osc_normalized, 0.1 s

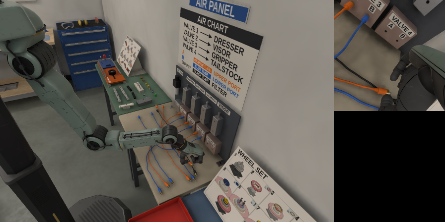R 488 -447 28, -6 -10 -99, 84 -55 0, 20, tips 22 29 129, 23 84 130, 8 53 90, -13 48 80. Base. Camera -123 -789 889, 61 52 -60, 65 -76 1

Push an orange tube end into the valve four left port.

[-0.004, 0.010, 0.009, 0.019, -0.013, -0.111, 0.65, 0.000, 0.000, 0.000, 0.000, 0.000, 0.000, 0.000, 0.000, 0.000, 0.000, 0.000, 0.000, 0.000, 0.000, 0.000]
